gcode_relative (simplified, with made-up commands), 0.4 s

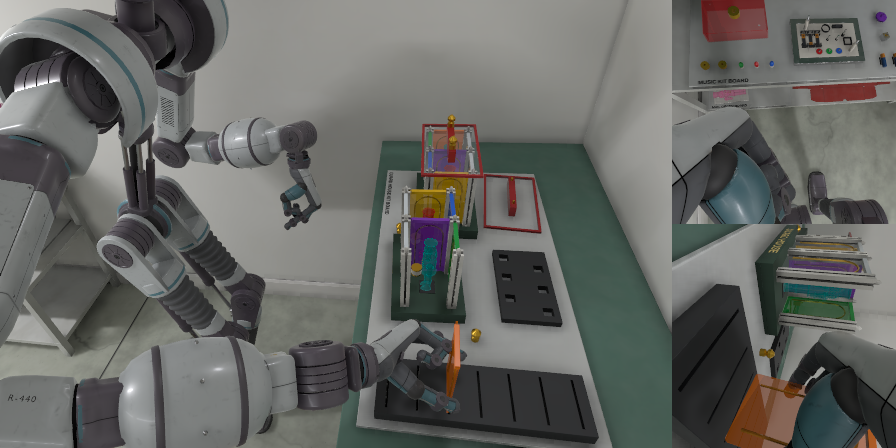R 674 -397 930, 87 -11 -49, 15 99 5, 48, tips 22 9 153, 22 100 154, 8 56 79. L 235 135 776, -56 -51 -66, -69 -16 71, 0, tips 30 -55 100, 26 -60 154, 8 -54 93. Base. Camera 600 -828 1635, -17 74 -65, 98 16 -7

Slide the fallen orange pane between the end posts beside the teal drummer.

T1 G91 G1 X0.0 Y0.1 Z-2.1 A0.0 B0.0 C0.0 S33.1
